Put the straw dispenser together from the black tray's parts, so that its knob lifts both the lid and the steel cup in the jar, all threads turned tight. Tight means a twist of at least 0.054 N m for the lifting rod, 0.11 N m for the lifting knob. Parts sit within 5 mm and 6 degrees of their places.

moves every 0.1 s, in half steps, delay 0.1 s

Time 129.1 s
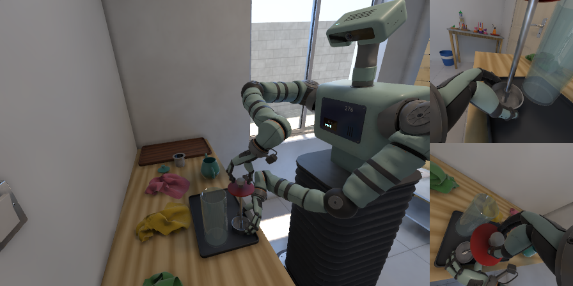C523 R513591384500600500404500528038t512514605i518564605m504564605e533530450 L513639385423558472466500594063t513497605i517422605m503421605e587604367

R504498501500406500500
R503496503498388501500
R503496503498382501500
R503498503501382502500
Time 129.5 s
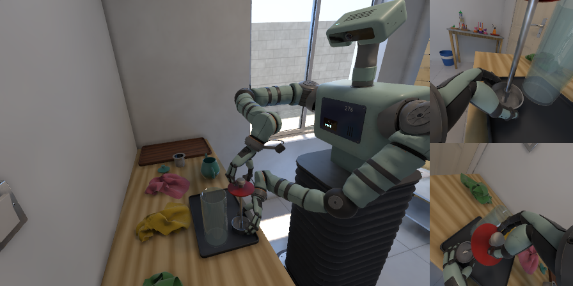C523 R513591384501600500410501457038t512513605i518564605m504564605e528539466 L513639385423558472466500594063t513497605i517422605m503421605e587604367

R504498501501384502500
R504498501498382501500
R502496499498382499500
R500496500499384498500
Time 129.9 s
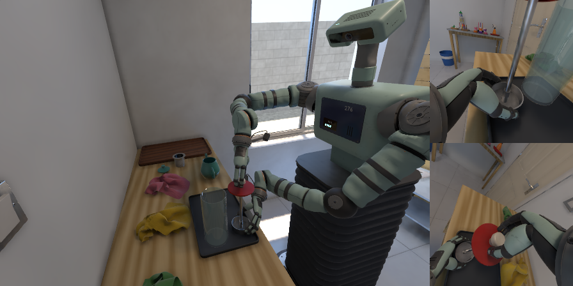C523 R514592385499600501466501406038t512513605i518564605m504564605e527548479 L513639385423558472466500594063t513497605i517422605m503421605e587604367

R502498499500384500500
R504498501500382500500
R504496501500382500500
R504496499500396500500
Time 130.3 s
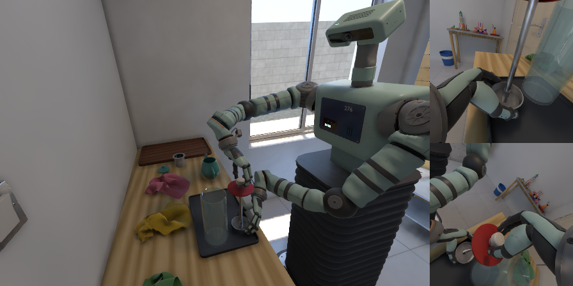C523 R513591385500600500560500420038t512513605i518564605m504564605e528553469 L513639385423558472466500594063t513497605i517422605m503421605e587604367

R504496499500418500500
R504496501501448502500
R505496503501478504500
hold
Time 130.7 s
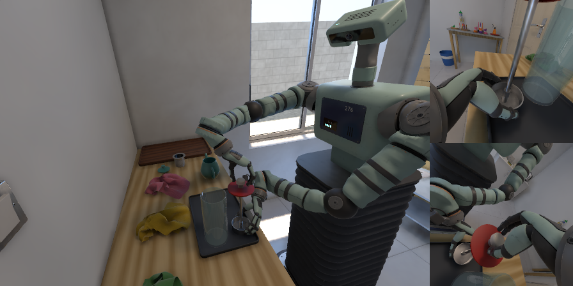C523 R513591384501600499592499461038t512513605i518564605m504564605e533550450 L513639385423558472466500594063t513497605i517422605m503421605e587604367

hold
hold
Rt500506499i500495500m500496500
hold
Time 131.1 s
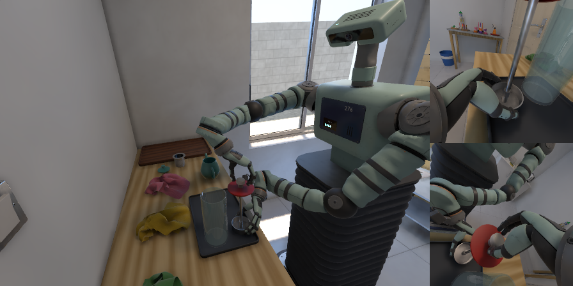C523 R513591385500600499592500462038t512514605i518564605m504564605e534549449 L513639385423558472466500594063t513497605i517422605m503421605e587604367

R502498501500500500500t500505500m500496500
Rt500504500i500496500m500496500
Ri500496500m500496500
Rt500504500i500496500m500496500
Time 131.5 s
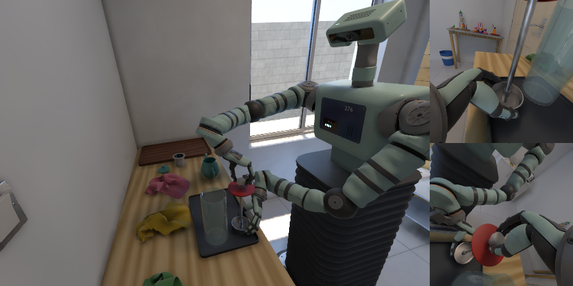C523 R513591385500600499592500462028t513519604i518559605m504560605e534549449 L513639385423558472466500594063t513497605i517422605m503421605e587604367

Rt500499500m500496500
Rt500501500i500499500m500501500
Rt501508499i500496499m500499500
Rt501515497i499493498m500498499
Rt502517495i499490497m500495498
hold
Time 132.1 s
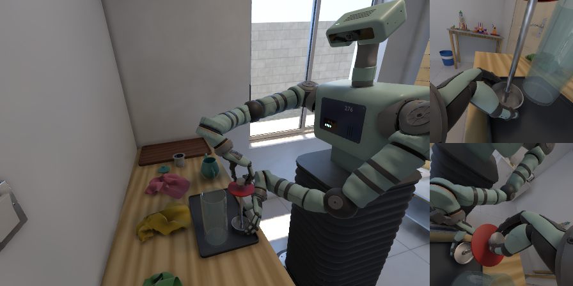C523 R513591385500600499592500462023t513521605i518556605m504557605e534549449 L513639385423558472466500594063t513497605i517422605m503421605e587604367

R504496501500514500500t501516495i500489497m500493498
R504496501500536500500t501516496
R502496501500566500500
R502496501500596500500m500494498
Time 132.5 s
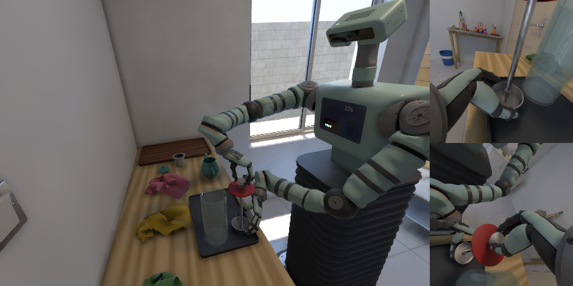C523 R513591385499600500583500445022t512521604i518555605m504556605e532551454 L513639385423558472466500594063t513497605i517422605m503421605e587604367

R502496501498612501500
R502496499498616501500
R502496499498618499500
R503496497498618499500
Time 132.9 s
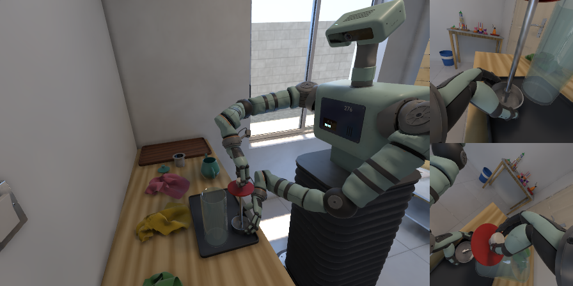C523 R513592385499600501515501401022t512521604i518555605m503556605e528552475 L513639385423558472466500594063t513497605i517422605m503421605e587604367

R503496497498616499500
R503496497498616501500
R501496496498618501500
R499498496498618501500
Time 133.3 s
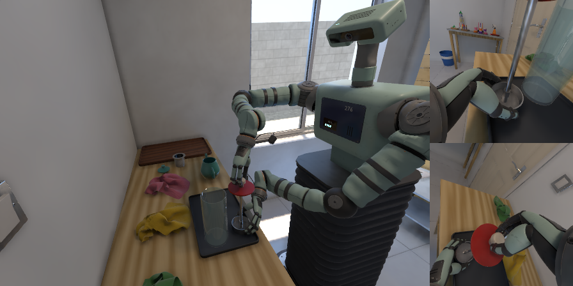C523 R513592384500600500433500426022t512521604i518555605m503556605e527543478 L513639385423557472466500594063t512497605i517422605m503421605e587604367

R501496498500618500500
R502496499502618499500e526446398
R500496500502606501500t503517495
R502496499502582501500
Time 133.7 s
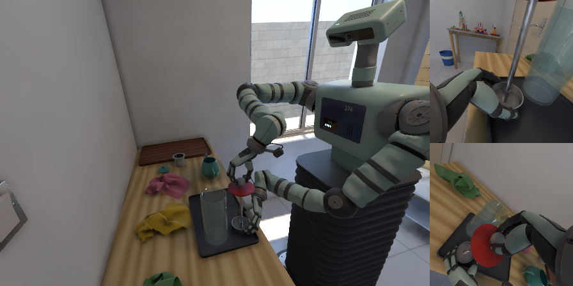C523 R513592384501600499400501494022t512521604i519555605m503556605e530533459 L513639385423558472466500594063t512497605i517422605m503421605e587604367

R502496501500552500500
R503496503500522500500
hold
hold
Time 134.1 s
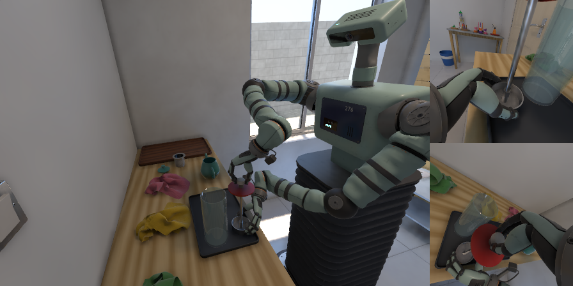C523 R512591384500600499406500535022t512521604i519555605m503556605e534528449 L513639385423558472466500594063t512497605i517422605m503421605e587604367

hold
Rt501508498i499495499m500497499
Rt499500500i500499500m500499500
Rt500499500i500501500m500501500
Rt500499500i500502500m500502500
Rt500499500i500502500m500503500
Rt500498500i500503500m500503500
Rt500494500i500507500m500506500
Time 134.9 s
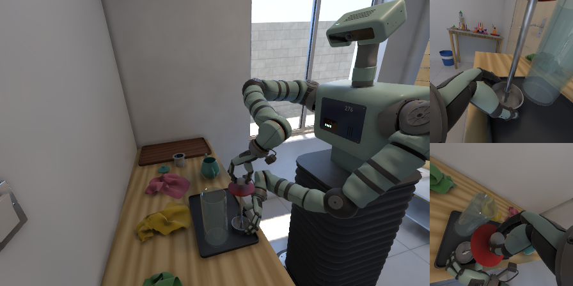C523 R513591384500600499406500535026t512519605i518557605m503558605e534528448 L513639385423558472466500594063t512497605i517422605m504421605e587604367

Rt501495500
hold
Ri499502500
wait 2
R502496499500488500500
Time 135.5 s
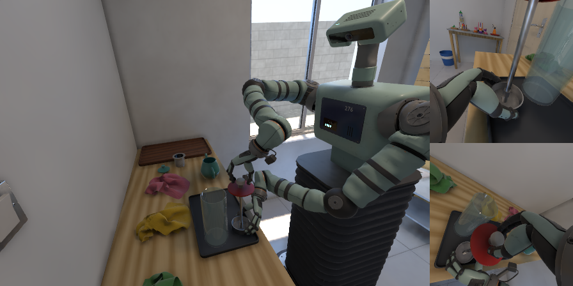C523 R513591384500600499406500535038t513514605i518564605m503564605e534528448 L513639385423558472466500594063t512497605i517422605m503421605e587604367

R502496499500464500500
R502498501500434500500
R505498503500406500500
R503498503500388500500
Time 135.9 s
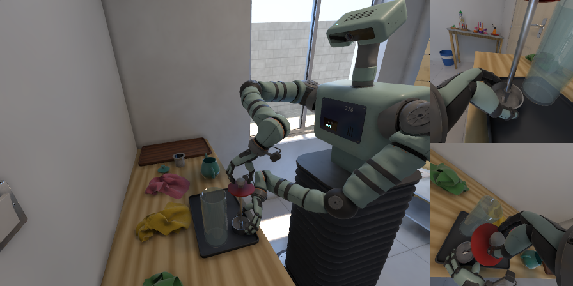C523 R513591384500600500400500508038t513514605i518565605m503564605e531531455 L513639385423558472466500594063t512497605i517422605m503421605e587604367

R503496503498384501500
R504496501499382502500
R504498501499382502500
R502498501500382500500
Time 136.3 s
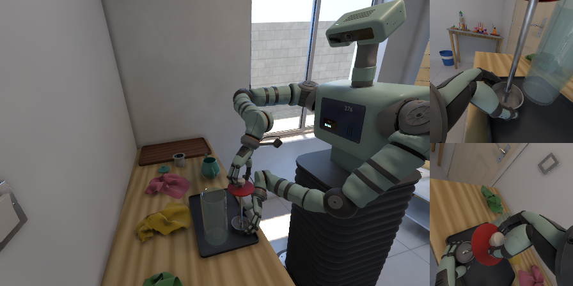C523 R513591384500600501429500430038t513514605i518565605m503564605e527541475 L513639385423558472466500594063t512497605i517422605m503421605e587604367

R501496502500384500500
R502496499498384499500
R502498499499382498500
R502498499500380500500
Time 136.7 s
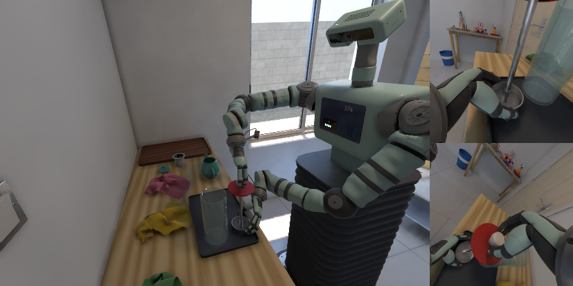C523 R513591385500600501509501400038t513514605i518565605m503564605e527549478 L513639385423558472466500594063t512497605i517422605m503421605e587604367

R504496499500382500500
R506496500498396501500
R506496500501418502500
R504498501501448504500e526492425
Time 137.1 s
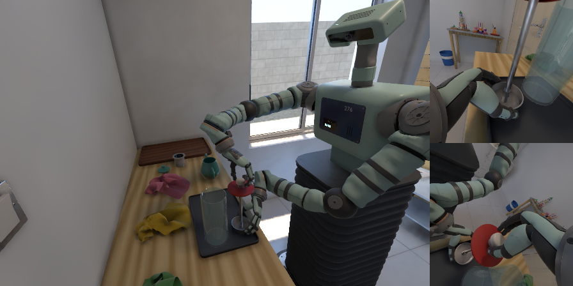C523 R513591385501600499581499441038t513514605i518565605m503564605e531551458 L513639385423558472466500594063t513497605i517422605m503421605e587604367

R503498503501478502500
R503498503502496501500
R501496504
hold
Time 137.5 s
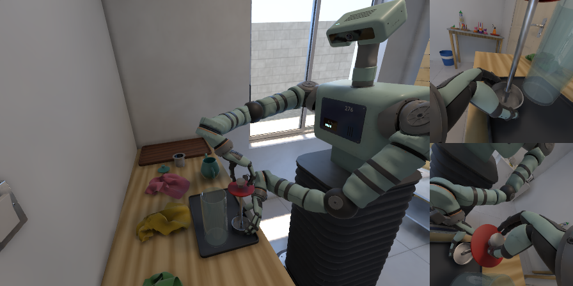C523 R513592385500600499592499462038t513514605i518565605m503564605e534550449 L513639385423558472466500594063t513497605i517422605m503421605e587604367

Rt500506500i500495500m500495500
hold
Rt500506500i500494500m500495500
Rt500505500i500494500m500495500
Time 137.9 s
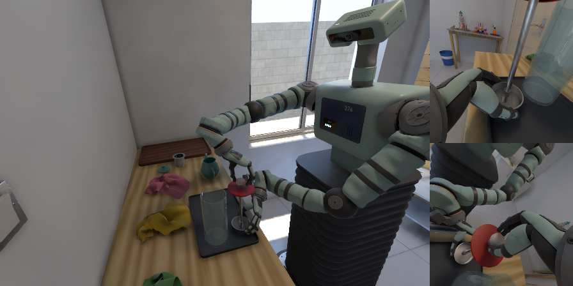C523 R513591385500600500592500461031t513517605i518561606m503561605e534550449 L513639385423558472466500594063t513497605i517422605m503421605e587604367

Rt500505500i500494500m500495500
Rt499500500i500494500m500495500
Rt500502499i500498499m501500500
Rt500509498i500495498m500499499
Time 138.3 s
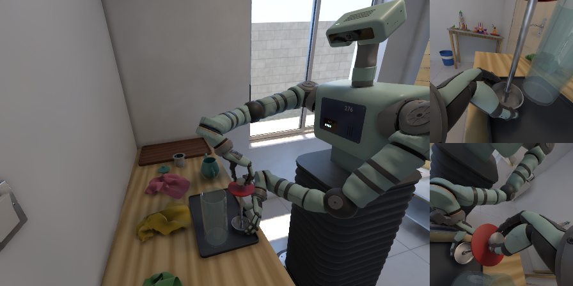C523 R513591385500600500592500461024t513520605i518557606m503557605e534550449 L513639385423558472466500594063t513497605i517422605m503421605e587604367

Rt501517496i500493498m500498499
Rt501519495i500490497m500495498
R504498501500512500500i499489497
R504498501500536500500t501514496i499490497
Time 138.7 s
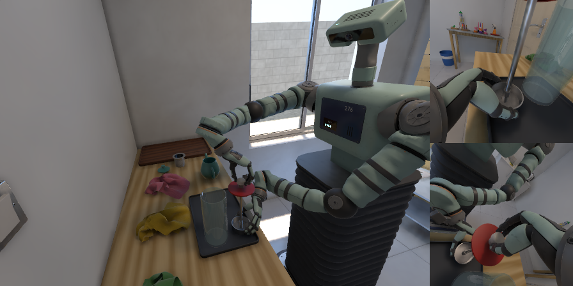C523 R513591385500600500592500461022t513521604i518556605m503557605e534550449 L513639385423558472466500594063t513497605i517422605m503421605e587604367

R502498501500566500500t502512497i499491498m500496499
R502498501500596500500m500495499
R502496501498612501500t502515496i500490497
R502496499498616501500t502516495i500489496m500495498
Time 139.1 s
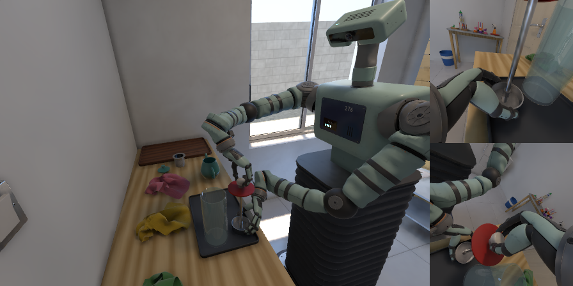C523 R513592385499600501564501423022t513521605i518556606m503557605e529554464 L513639385423558472466500594063t513497605i517422605m503421605e587604367

R503498497498616499500t502517495m501494498
R503498497498618499500i499489497e494468542
R503496497498616499500
R503496497498616501500
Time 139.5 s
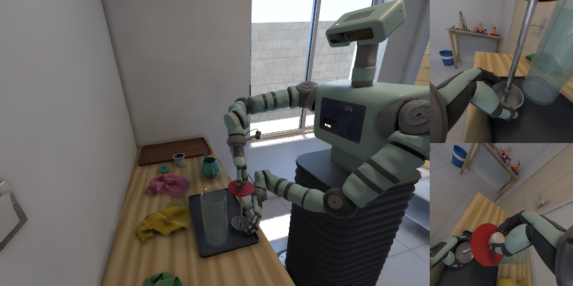C523 R513592385500600501481501402022t513521604i519555605m504556605e527550479 L513639385423558472466500594063t513497605i517422605m503421605e587604367

R499498498498618501500
R499498498498618501500
R499498498500618500500
R499498498502618499500
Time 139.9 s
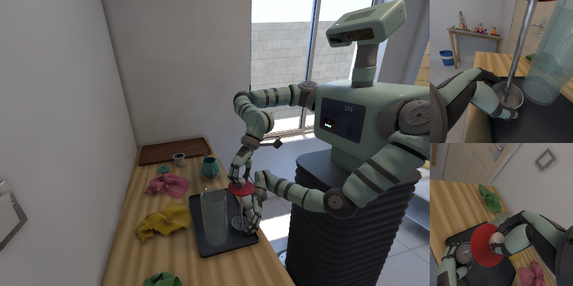C523 R513592384501600499418500442022t513521604i518555605m504556605e527542471 L513639385423558472466500594063t513497605i517422605m503421605e587604367

R502498499502604501500
R502496501502580501500
R502496501502552501500
R502496501502524499500
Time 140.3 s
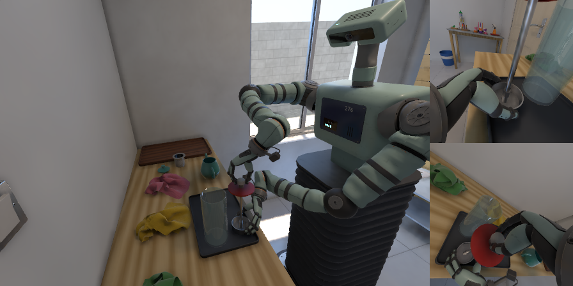C523 R513592384500600499403500525022t513521604i518555605m504556605e532533452 L513639385423558472466500594063t513497605i517422605m503421605e587604367

Rt503512497i499492498m500496499
hold
hold
Rt501506499i500496499m500498499
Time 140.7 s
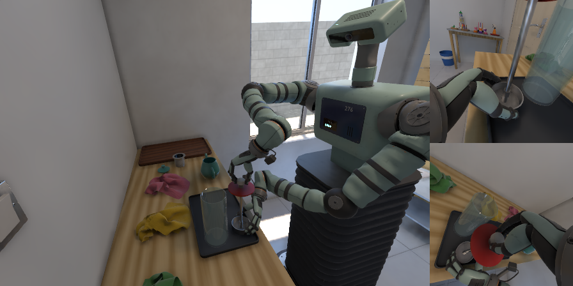C523 R513591384500600499407500536022t514521605i518556606m504556605e534531449 L513639385423558472466500594063t513497605i517422605m503421605e587604367

Rt499500500i500499500m501500500
Rt499499500i500501500m500501500
Rt499499500i500502500m500502500
Rt499499500i500502500m500503500
Rt500498500i500503500m500503500
Rt500494500i500507500m500506500
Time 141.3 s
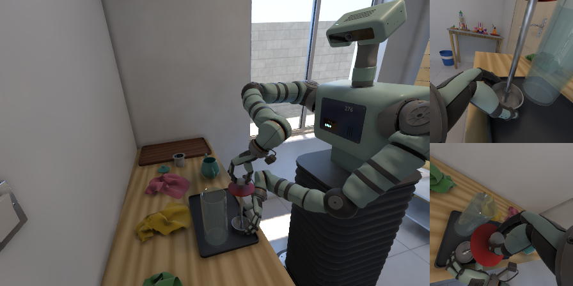C523 R513591384500600499406500535027t513519605i518558606m504559605e534531449 L513639385423558472466500594063t513497605i517422605m503421605e587604367

Rt500495500
hold
hold
Ri499500500
hold
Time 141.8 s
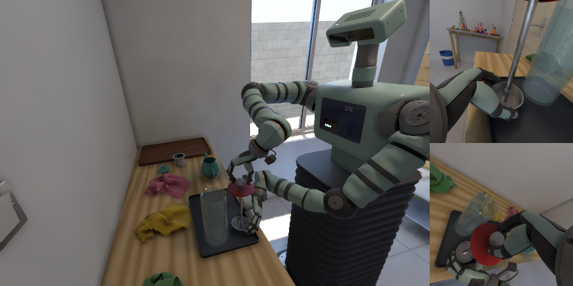C523 R513591384500600499406500535038t513514605i518565606m504564605e534531449 L513639385423558472466500594063t513497605i517422605m503421605e587604367

R502498501500486500500
R502498501500462500500
R502498501500434500500
R502496501500406500500
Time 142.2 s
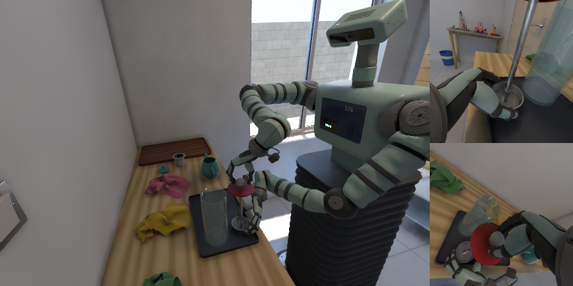C523 R513592384500600500403500522038t513514605i517565606m504564605e532533453 L513639385423558472466500594063t513497605i517422605m503421605e587604367

R503496503501390502500
R505496503499384502500
R504498501498382501500
R504498501500382500500
